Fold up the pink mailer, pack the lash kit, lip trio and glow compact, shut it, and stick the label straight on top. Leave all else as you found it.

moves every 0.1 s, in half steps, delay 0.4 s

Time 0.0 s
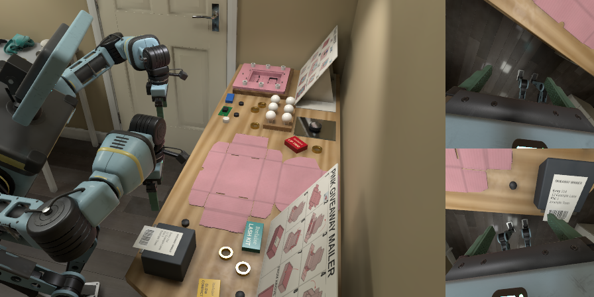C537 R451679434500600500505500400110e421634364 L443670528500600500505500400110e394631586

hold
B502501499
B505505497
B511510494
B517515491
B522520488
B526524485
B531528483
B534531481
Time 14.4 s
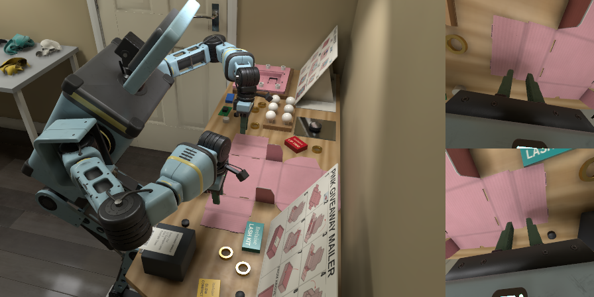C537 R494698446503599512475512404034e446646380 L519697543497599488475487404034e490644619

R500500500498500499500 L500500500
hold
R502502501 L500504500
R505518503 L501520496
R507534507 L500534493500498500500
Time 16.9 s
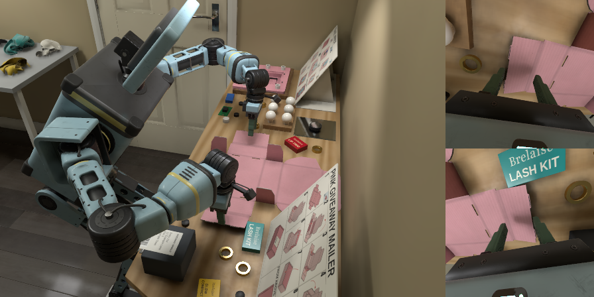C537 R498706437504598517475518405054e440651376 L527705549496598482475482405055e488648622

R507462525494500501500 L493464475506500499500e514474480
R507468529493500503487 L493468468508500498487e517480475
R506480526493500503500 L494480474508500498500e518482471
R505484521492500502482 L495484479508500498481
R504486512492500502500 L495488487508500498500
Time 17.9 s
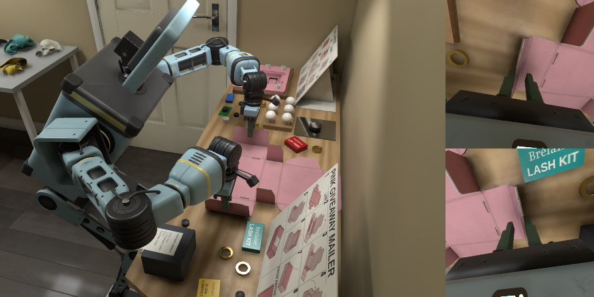C537 R500701446503599510475510404025e448648381 L524700540498599490476490404024e492645615

hold
L498500499
hold
R500500500 L500498500
R501488503494500501500 L499488497506500499500
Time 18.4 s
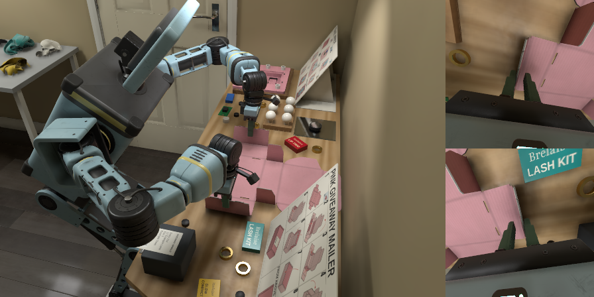C537 R500700446503600508475508403013e450647382 L525699540498600491476491403011e493644614

R502472508488500504500 L498472492511500498500
R505456518488500504500 L496456481512500496500
R508446530491500503500 L493446471509500497500
R511444544494500501500 L491444457506500499500
R511452554497500501500 L489450446504500498500
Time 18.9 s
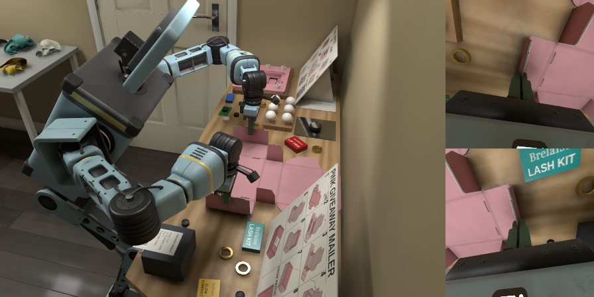C537 R500698447502600506475506403002e450646383 L524698539499600494475494403002e493644614

R514462564497500501500 L484462435503500499500e517470441
R514476561e533476550 L484476438e512474448
R503496509511500498500 L498496492489500502500
R491512457521500495522 L511512544481500504522
R489512456518500495500 L511512544483500503500
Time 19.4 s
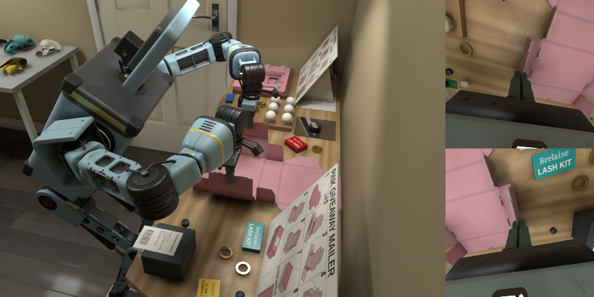C537 R503685457500600497475497403002e459638393 L522684529501600502475502403002e497636603

R494504484
R499500497 L501500503
R499496494502500501500 L501498506497500501500
R494476474511500498500 L506476526488500504500
R492458458518500498500 L505458545482500505500
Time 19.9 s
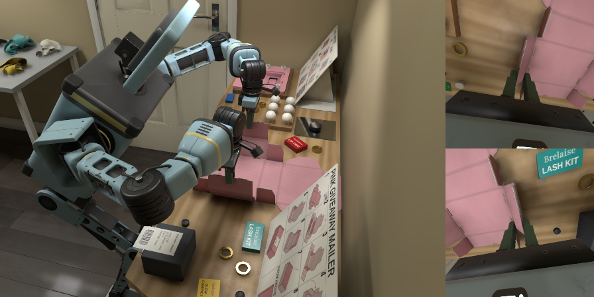C537 R503685456502600507475507403024e457639390 L522684530499600493475493403023e496636606

R507472486506500509500 L472470527497500498500
R529500528491498523508 L433496498514500490503
R543522547486498531500 L418512482519500486500e499472487
R542534544488498535510e574502590 L414518480515498489500e502472480
R538554533495498535500e561520581 L412522476508498491500e505480479
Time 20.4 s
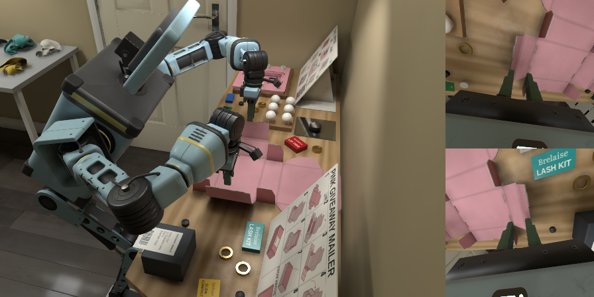C537 R502679450502599515475515404024e451640385 L522679537497599485476485404024e492637613

R537570523503500534504 L418528475503500492503
R536580518508500535500 L434546476500502490500
R533576516507500532500 L452556481496500488500
R519548511504500519500 L475538490496500492500
L491512496
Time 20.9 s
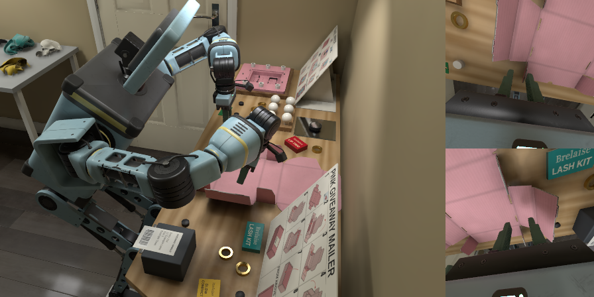C537 R512688460472596507475500403040e468641404 L500683532508600498476500403030e492632611

R500500500501500498500
hold
R507500497 L502502501500500500500
R533506491499500497500 L504514501499500497500
R558512487498500496489 L506524499499500494496
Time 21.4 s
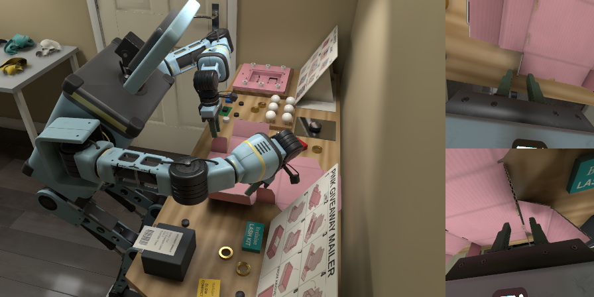C537 R518701463454588511475499403040e476652418 L491692528515599496475500403030e494633607

R561514486 L507524497499500494500
R552510488499500497500 L504520498499500494500
R545508487498500496471 L502518497499502494474e502502497
R528506491 L502512497
R511504498
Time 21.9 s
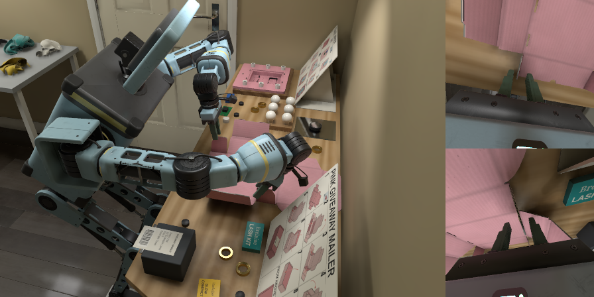C537 R526703461456589511475500403031e478653423 L492695528518598495475500403026e495635607

hold
hold
R499500497498500492500 L502498501503500507500
R497496498495500482500 L506496499504500515500
R495494497493500478500 L508494496506500519500
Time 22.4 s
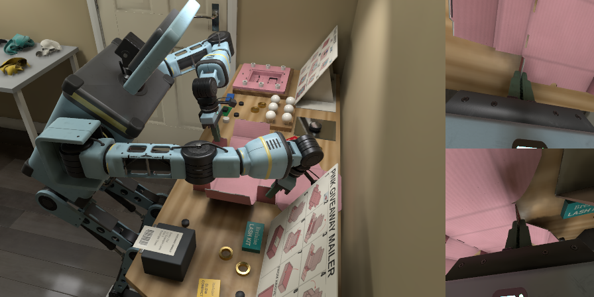C537 R534704459457590511475500403003e482654439 L493698527521598494474500403002e495636606

R496494499493500478500 L508494496506500519500
R493492500494500474500 L511494498507500525500
R489490502491500464500e471466426 L517494497509500533500
R486488503490500459500 L519494496510500538500
R483488503489500456500 L521494495510500538500
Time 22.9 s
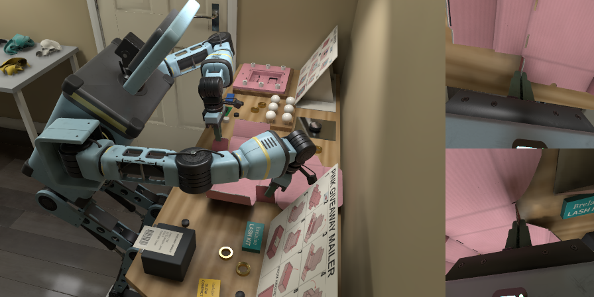C537 R533703459468594508475500403003e479651427 L494697527511599497475500403002e496637606

R482490505490500454500 L523496494510500541500
R482492505489498456500 L526498494510498541500
R479494505491498457500 L533504491509498536500e516514455
R478494507489498456500 L544514489507498525500
R478496507489498456500 L554526486502498504500
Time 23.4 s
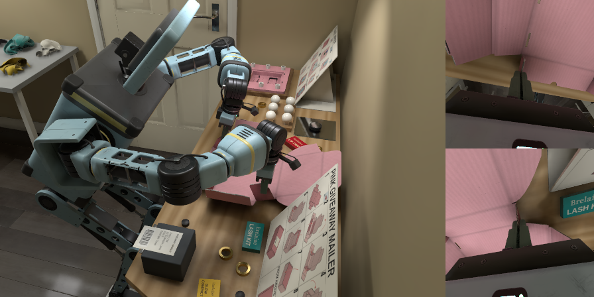C537 R529701460502600499474499403003e472644410 L499695526479598506474500403002e499640600

R479502510490498459500 L556544485494498477500
R479504510490496462500 L552558488490496459500
R479504510491496460500 L544568489489498453500
R480506508490498459500 L529560493490498462500
R481510506489500456500 L517542497494498477500
